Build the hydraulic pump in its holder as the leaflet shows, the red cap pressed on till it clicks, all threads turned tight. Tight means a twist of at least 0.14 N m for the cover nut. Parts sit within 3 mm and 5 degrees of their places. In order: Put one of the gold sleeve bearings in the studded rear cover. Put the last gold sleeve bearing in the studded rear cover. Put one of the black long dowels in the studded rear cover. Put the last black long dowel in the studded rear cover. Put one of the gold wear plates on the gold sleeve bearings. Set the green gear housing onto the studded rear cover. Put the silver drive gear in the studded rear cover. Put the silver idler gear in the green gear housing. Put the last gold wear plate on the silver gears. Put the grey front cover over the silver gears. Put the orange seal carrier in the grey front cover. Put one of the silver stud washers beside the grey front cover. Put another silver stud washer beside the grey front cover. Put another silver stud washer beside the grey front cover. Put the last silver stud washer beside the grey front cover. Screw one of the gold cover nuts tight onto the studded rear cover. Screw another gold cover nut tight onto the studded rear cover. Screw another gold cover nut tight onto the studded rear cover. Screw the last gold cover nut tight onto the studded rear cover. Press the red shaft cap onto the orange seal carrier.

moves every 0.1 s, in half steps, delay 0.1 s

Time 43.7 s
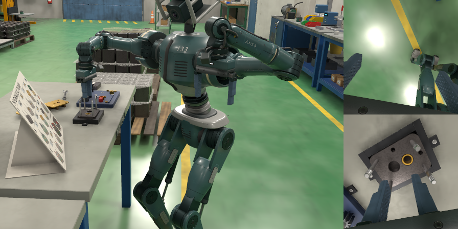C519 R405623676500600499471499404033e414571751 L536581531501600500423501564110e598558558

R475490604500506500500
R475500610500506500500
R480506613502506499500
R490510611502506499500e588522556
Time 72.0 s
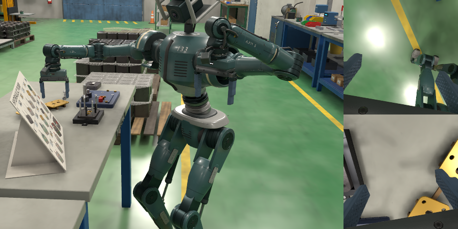C519 R364630677501600499400501496098e408584738 L536581531500600500423501564110e598558558

R390544507501562504500
R405540506501552504500
R425536505501540504500
R450528503501526502500
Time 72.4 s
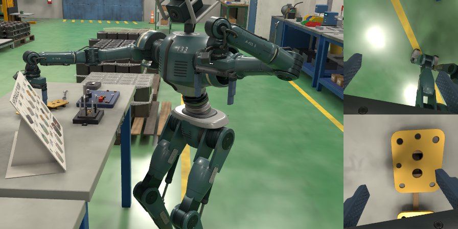C519 R341639679501600499409501541098e403588722 L536581531501600500423501564110e598558558

R471518502501514502500
hold
R496502499501502502500
hold
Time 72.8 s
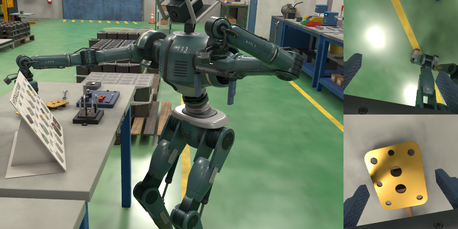C519 R334643680501600500415501553098e401588713 L536581531501600500423501564110e598558558

hold
R502502499
R503504501
R504508501
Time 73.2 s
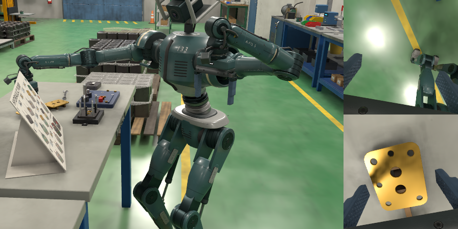C519 R334643680500600500415500553098e401588713 L536581531501600500423501564110e598558558

R507512502
R507516502
R506518500
R504516499
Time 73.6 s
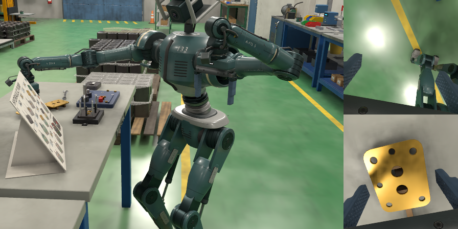C519 R335646680500600500415500553098e402589715 L536581531501600500423501564110e598558558

R500512500
hold
hold
hold
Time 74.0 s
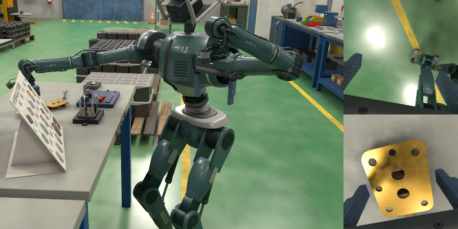C519 R336648680500600500415500553098e402590715 L536581531501600500423501564110e598558558

R499500498500500500460
R499500498500500500460
R500500500500500500460
R501500502500500500460
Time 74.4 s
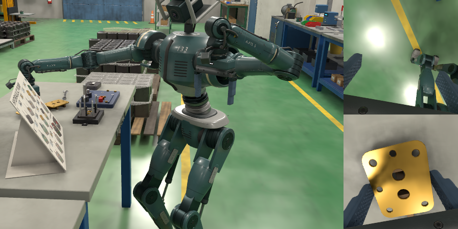C519 R335649680500600500415500553084e402590715 L536581531501600500423501564110e598558558

R501500502500500500490
R500500500500500500490
R500500500500500500490
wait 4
R502486499
R506468500500498500500
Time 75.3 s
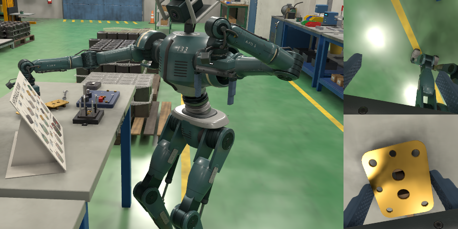C519 R336648680500600500415500553084e402590715 L536581531501600500423501564110e598558558

R519444500500494500500
R535430498500490500500
R557432499500484500500
R578442498500478500500
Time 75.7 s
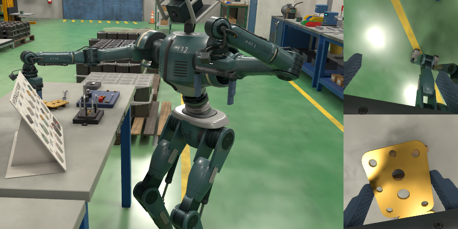C519 R341636679500600500412500548084e402587721 L536581531501600500423501564110e598558558

R596456496500472500500
R611466495501468497500
R615472496501468497500
R609474496499470498500
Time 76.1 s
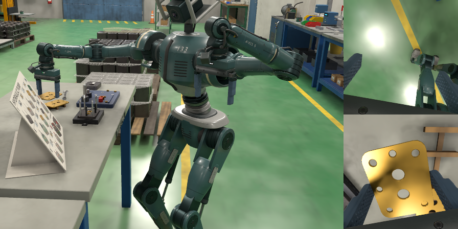C519 R362627678499600500404499528084e407584736 L536581531501600500423501564110e598558558

R599478497499472498500
R584482498501476497500
R564484496501482497500
R550488497499486498500
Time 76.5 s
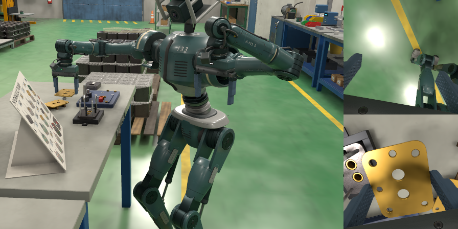C519 R382622678499600500400499509084e411581745 L536581531501600500423501564110e598558558

R534492499499490498500
R521494499500494500500
hold
hold
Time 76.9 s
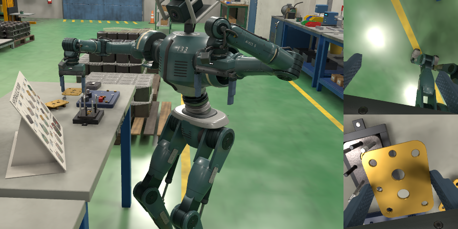C519 R389621677500600500400500502084e412579747 L536581531501600500423501564110e598558558

hold
R511500496
R525502493
R543504491
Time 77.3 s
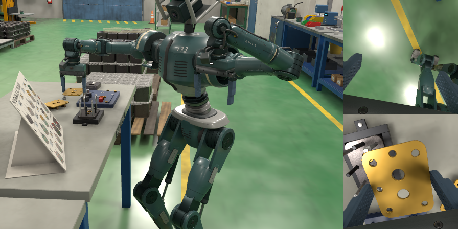C519 R390621677500600500400500503084e412579747 L536581531501600500423501564110e598558558

R559508488499500498500
R562510484
R554512485
R537514491
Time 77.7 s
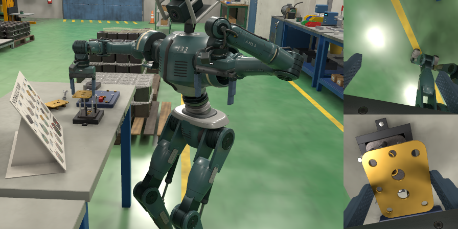C519 R402623674500600500400500502084e413580748 L536581531501600500423501564110e598558558

R518518496
R506524500
R502530499
R500536500498500501500
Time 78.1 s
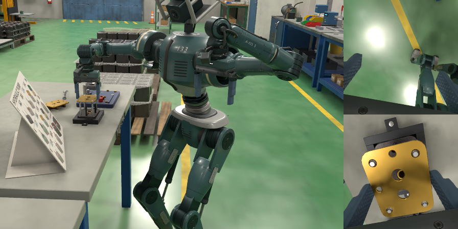C519 R406628673500600500400500503084e413581748 L536581531501600500423501564110e598558558

R500538500
R500538500
R500538500
R500536500
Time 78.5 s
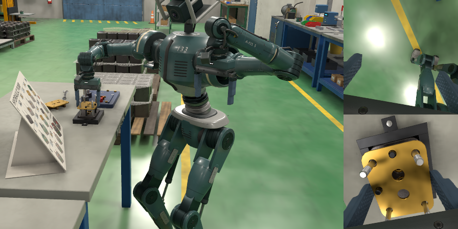C519 R406637673500600499400500502084e413582749 L536581531501600500423501564110e598558558

R500534500
R500524500
R500514500
R500506500
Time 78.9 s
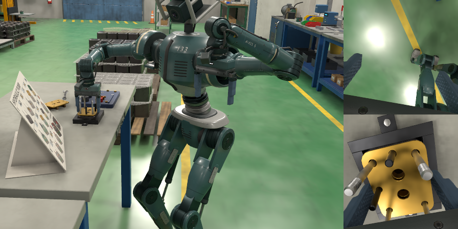C519 R406644673500600499400500502084e414584748 L536581531501600500423501564110e598558558

hold
R500500500
hold
R500502500500500500510
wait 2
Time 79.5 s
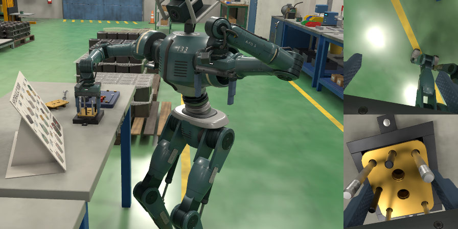C519 R406644673500600499400500502087e414584748 L536581531501600500423501564110e598558558

hold
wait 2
R499484498500504500510
R501466496500510500500
R502438493500516500500
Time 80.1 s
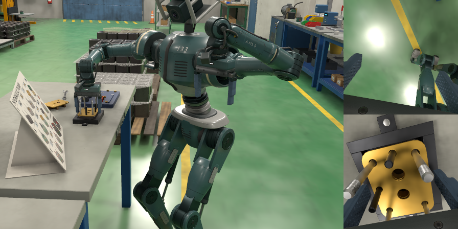C519 R406643673500600499400500504094e414584748 L536581531501600500423501564110e598558558

R503416490502522499500
R503412490502524499500
R501424491502522499500
R500446494502516499500
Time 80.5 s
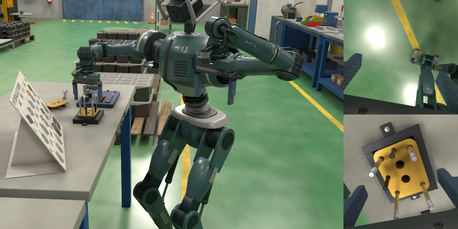C519 R407627671500600500402500519104e412582746 L536581531501600500423501564110e598558558

R501468496500510500500
R499486498
hold
R500500500
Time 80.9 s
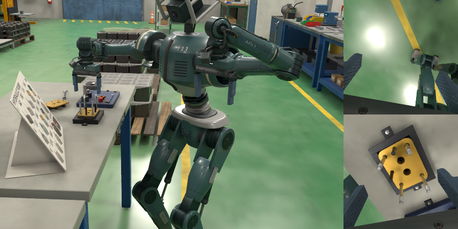C519 R407619670500600500404500527104e410582743 L536581531501600500423501564110e598558558

hold
B500500501
B503499509
B509497524
B515496541
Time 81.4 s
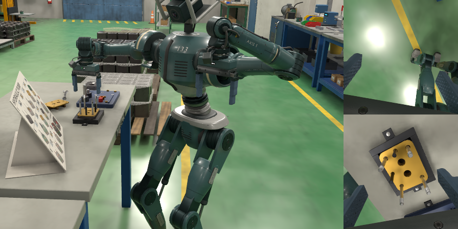C519 R406618667500600500403500525104e409582742 L538581532500600500422501562110e599558559

B520495554
B523494563
B524494566
B523494564
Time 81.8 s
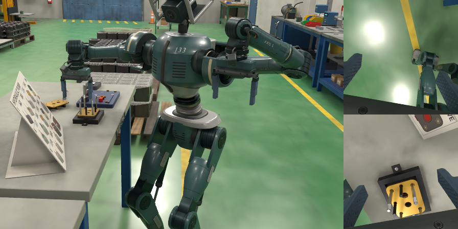C519 R400619642500600500400500509104e392582719 L554581531501600500412500548110e608558567

B521494558
B517495547
B512497532
B505499514
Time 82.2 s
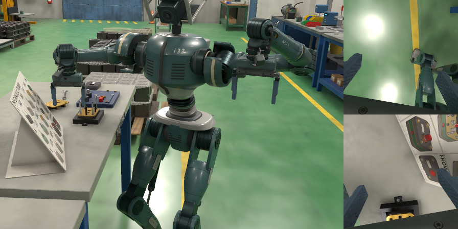C519 R399619618500600500400500492104e378582690 L568581533500600500406500533110e617558579

B501500503
B500500501
B501500503
B502499505
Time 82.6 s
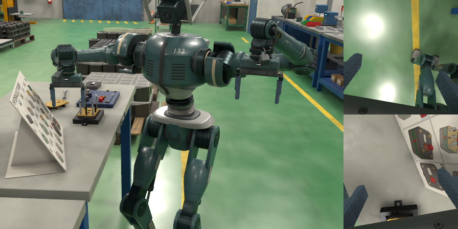C519 R399618616500600500400500491104e376582685 L570581533501600500405500532110e618558580

B502499507
B503499509
B504499510
B505499511
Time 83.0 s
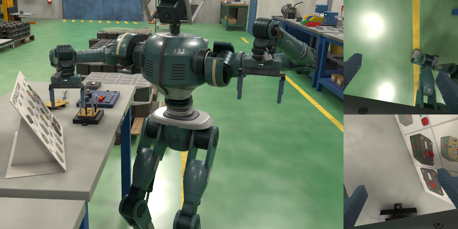C519 R400618612500600500401500488104e375582682 L572581534501600500404501530110e619558582

B505498513
B505498514
B505498515
B505499515
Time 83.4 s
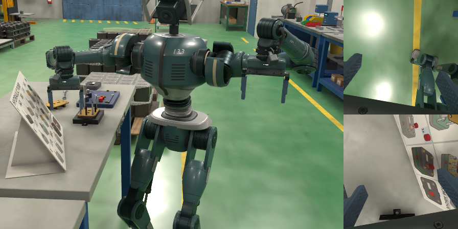C519 R400619606500600500401500484104e373582675 L575581535501600500403501526110e620558585

B506499516
B506498517
B506498517
B506498517
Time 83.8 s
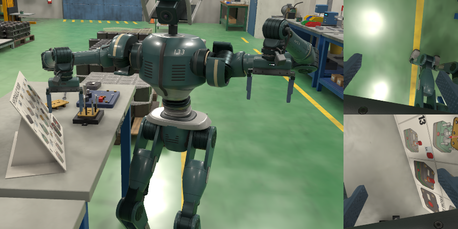C519 R401619599500600500402500479104e370582666 L580581536501600500402500521110e622558588

B506498517
B506498517
B506498517
B506498517
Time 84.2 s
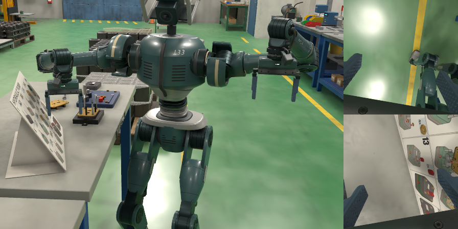C519 R402619591500600500403500474104e368582657 L584581538501600500401501516110e624558592

B506498516
B506499515
B505499514
B504499513
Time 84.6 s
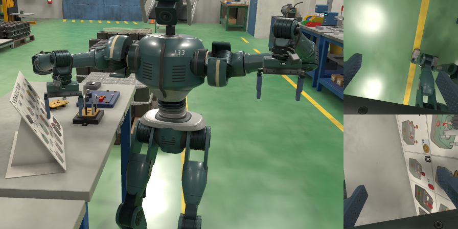C519 R404619584500600500405500470104e367582648 L589581540501600500401501511110e625558596

B504498512
B504499510
B503499509
B503499508
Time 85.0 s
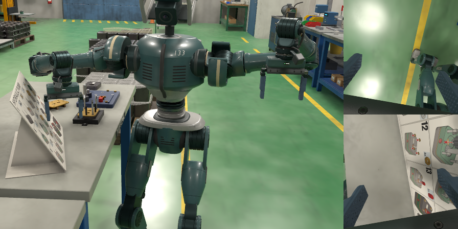C519 R406619579500600500406500466104e366582641 L591581541501600500400501507110e626558599

B502499506
B501500504
hold
hold
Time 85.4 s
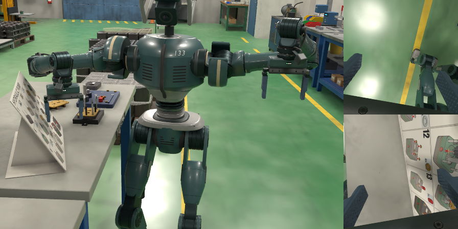C519 R406619577500600500406500465104e366582638 L593581542501600500400501506110e627558600

B501500501
hold
B501499502
B501499502
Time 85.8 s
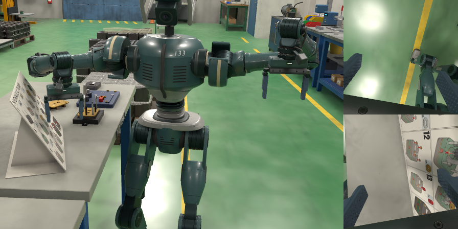C519 R407619576500600500406500465104e366582637 L593581542501600500400501505110e627558601

B501500503
B501500504
B502499505
B502499505
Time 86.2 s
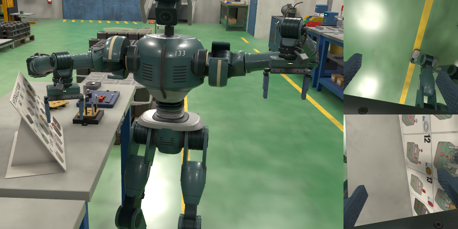C519 R407618575500600500407500464104e366582635 L594581543500600500400500504110e627558601

B502499505
B502500506
B502500507
B502499507
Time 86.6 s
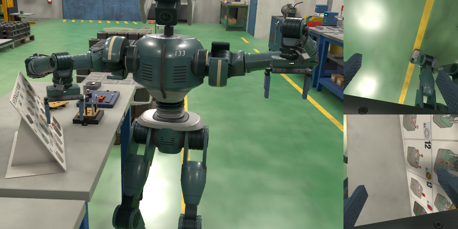C519 R408619572500600500408500462104e365582632 L595581544501600500400501503110e627558603

B503499507
B503499508
B503499508
B503499508
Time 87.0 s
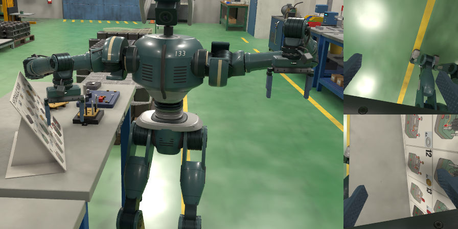C519 R409619569500600500408500460104e365582628 L597581545501600500400501500110e628558604

B503499508
B503499509
B503499509
B503499509
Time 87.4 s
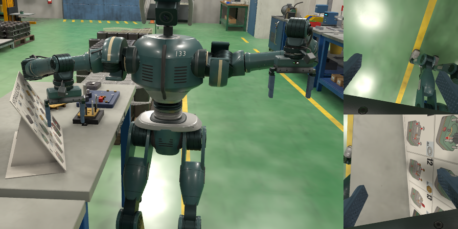C519 R411619565500600500410500457104e365582623 L599581546501600500400501498110e628558606

B503499509
B503499508
B503499508
B503499508
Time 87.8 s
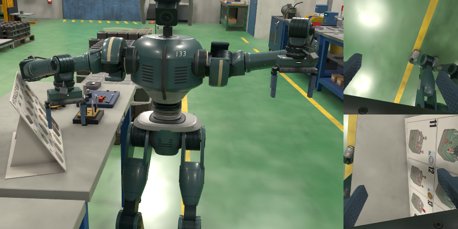C519 R412619562500600500411500455104e365582619 L601581547500600500400501495110e629558609

B503499508
B503499508
B503499508
B503500507
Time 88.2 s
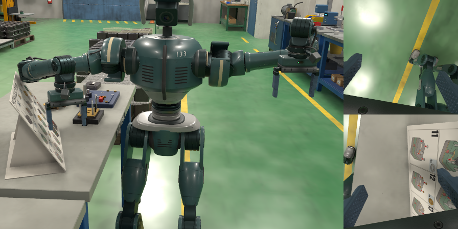C519 R414619558500600500412500453104e365582614 L603581549500600500400501493110e629558611

B502500506
B502499506
B502499506
B502499505
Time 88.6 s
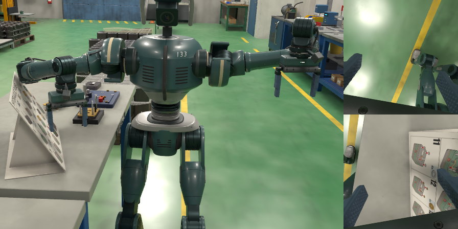C519 R415618556500600500413500451104e366582610 L605581550500600500400500491110e629558612

B501500504
B501500504
B501500503
B501499503
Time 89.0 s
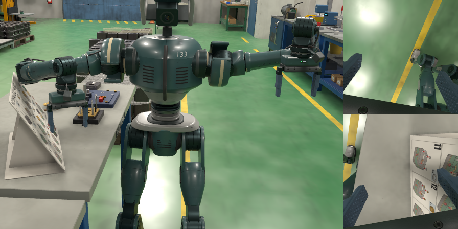C519 R416618554500600500413500450104e366582608 L606581551500600500401501489110e630558614

hold
hold
hold
hold
B496500500
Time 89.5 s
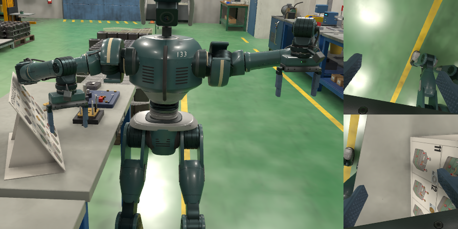C519 R416619554500600500414500450104e366582607 L606581551501600500401501489110e629558614

B484500500
B468500500
B455500500
B449500499
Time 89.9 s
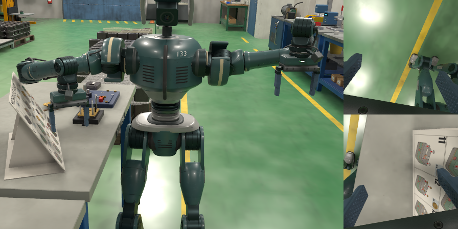C519 R416619560500600500414500450104e366582613 L606581557501600501401501489110e629558621

B452500499
B461500500
B475500500
hold
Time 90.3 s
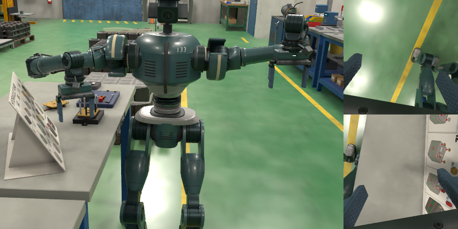C519 R416618582500600500414500450104e366582634 L606581579501600500401501489110e630558641

hold
hold
hold
hold
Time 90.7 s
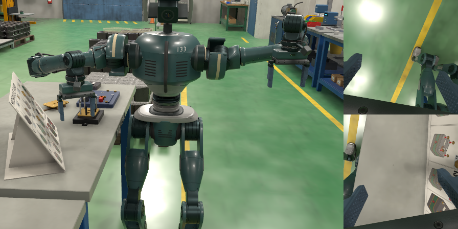C519 R416619583500600500414500450104e366582637 L606581580501600500401501489110e630558643

hold
hold
R489496512500510500500
R474490528500522500500
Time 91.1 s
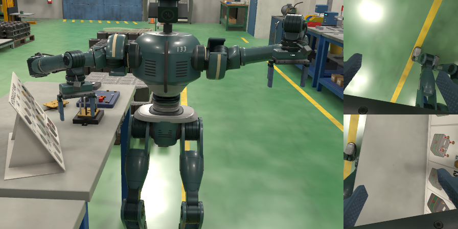C519 R416619583500600500414500450104e366582636 L606581580501600500401501489110e630558643

R450480551500540500500
R434474570500556500500
R424470584500566500500
R421468587500566500500
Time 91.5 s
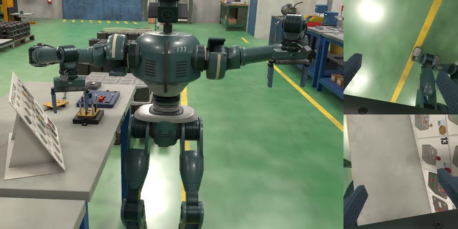C519 R406615594500600500403500477104e363572654 L606581580500600500401501489110e630558643

R421470589502562499500e537422652
R422474591501558497500e554442640
R423478595500550500500e565458632
R426482596500540500500
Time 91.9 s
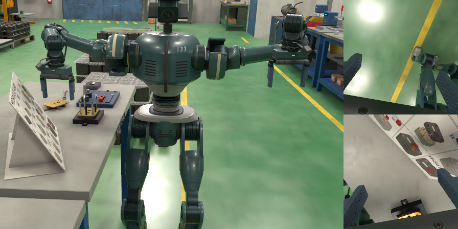C519 R389608614501600499403501524104e370554687 L606581580500600500401500489110e630558643

R427486600500534500500
R430490601502528499500
R428494595503524501500e556524569
R422498587501520502500e539542552
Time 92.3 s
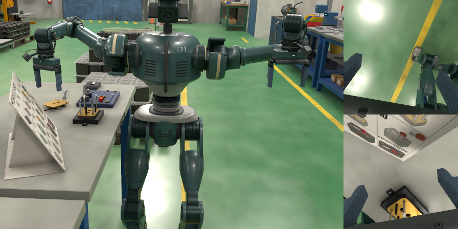C519 R373605636501600499413501549104e387550710 L606581580500600500401500489110e630558643

R414502575499516503500e525530529
R407506560499516503500
R396510543499514504500
R387514527499510504500
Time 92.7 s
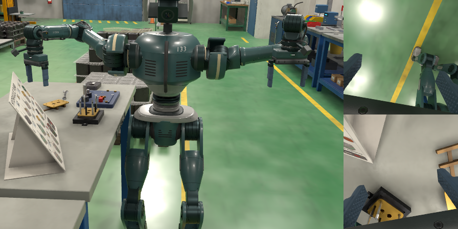C519 R354605653500600498421501562104e394557718 L606581580500600500401500489110e630558643

R387522510498508505500e458510466
R390530494498506505500e448516455
R398538475498504505500
R409542460498502505500
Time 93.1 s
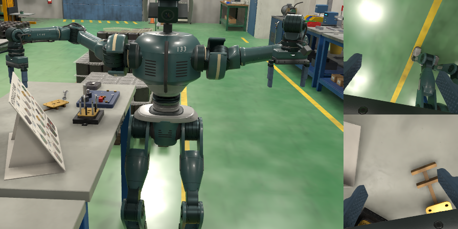C519 R331610657498600496426501567104e386559712 L606581580500600500401500489110e630558643

R423548444498502505500
R432556433498500505500
R437560423498498505500
R442562419498500505500
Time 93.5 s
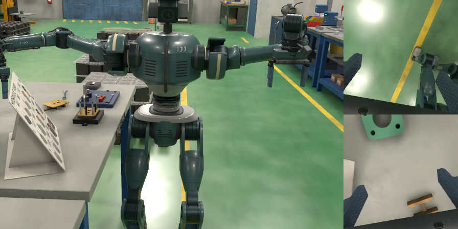C519 R313620647496600494427501568104e374563698 L606581580500600500401500489110e630558643

R444562418498500505500
R447558421
R455548433498498505500
R465540442
